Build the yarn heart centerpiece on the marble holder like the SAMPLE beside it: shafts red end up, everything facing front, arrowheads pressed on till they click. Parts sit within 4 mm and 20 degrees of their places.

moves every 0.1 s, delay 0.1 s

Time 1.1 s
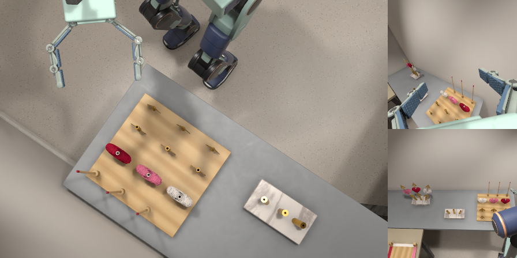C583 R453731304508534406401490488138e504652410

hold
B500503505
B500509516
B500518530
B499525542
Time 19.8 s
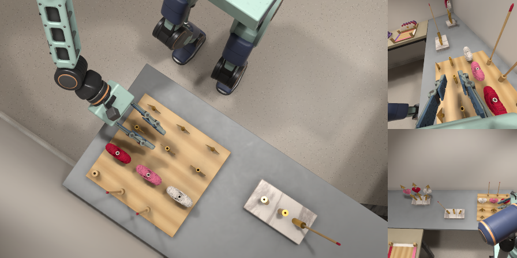C583 R471815288564561453441500419036e438700372

R470511520499498497500e490516509
R475510516e492514507
R482509512500499499500
R489506507
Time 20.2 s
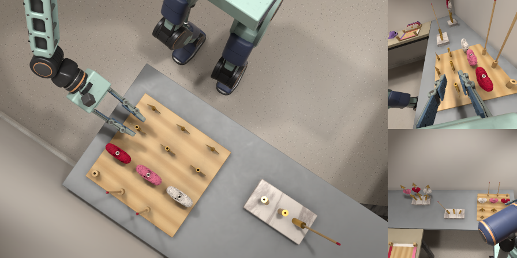C583 R459820297567557453443500418036e434707377

R493504504
R498501502500500500500
R500500500
hold
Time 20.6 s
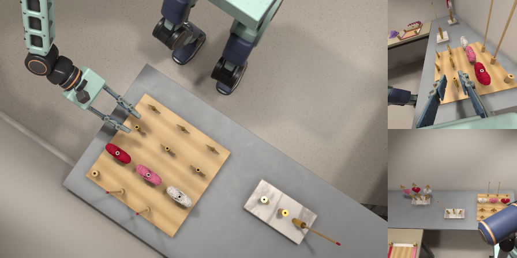C583 R456821298568557454443501418036e433709378

hold
hold
R502507498
R505515496
R508523494
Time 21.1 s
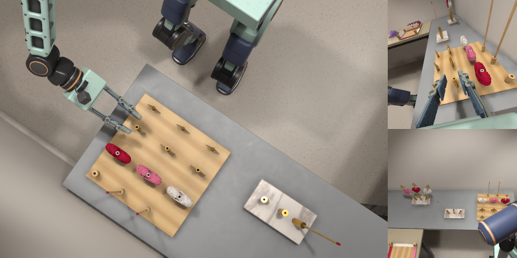C583 R457823298568557454443501418036e432710377

R508526493499500500500
R506524495
R503520497
R501513499
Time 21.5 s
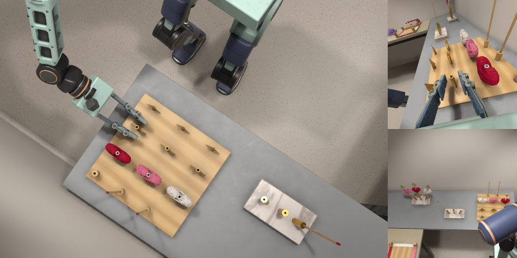C583 R460833295568556453443500417036e430719374

R501508500
R500504500
hold
hold
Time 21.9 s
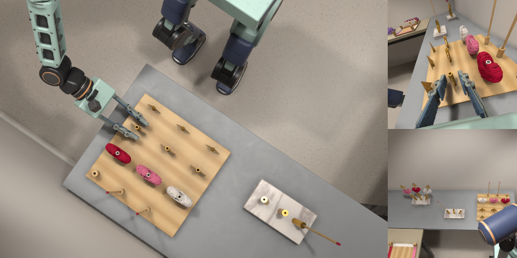C583 R460837295568556453443500418036e429722373

R500499500500500500464
hold
R500500500
hold
hold
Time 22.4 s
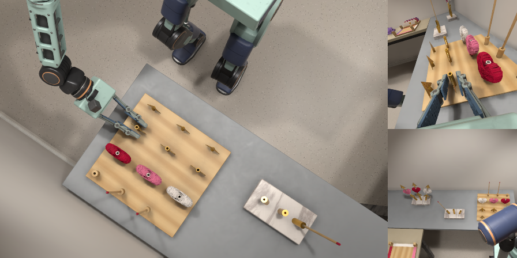C583 R461836295568556453443500418019e429722373

hold
hold
hold
hold
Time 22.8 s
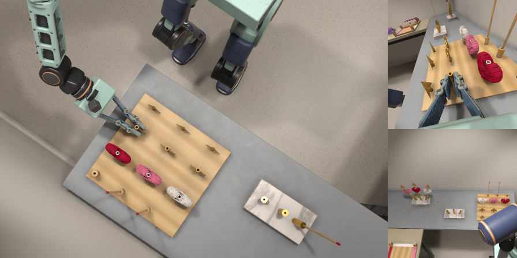C583 R461836295568556453443500418010e429722373

hold
R500490500
R501479500
R503467499
R508461496
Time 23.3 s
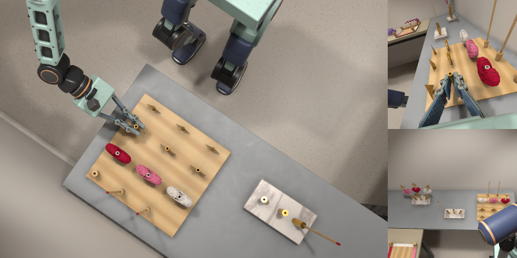C583 R461830295568557453443500418010e430718374

R520464489501500501500
R532469481502500502500e515470493
R540475476502500502500
R542478475502499502500
